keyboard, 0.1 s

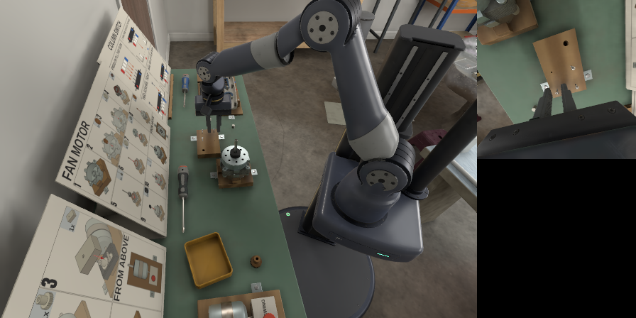R -54 606 677, 0 100 0, -99 0 -13, 20. Base. Camera 652, 4 75 67, 100 -5 0

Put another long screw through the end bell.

> f1 x20
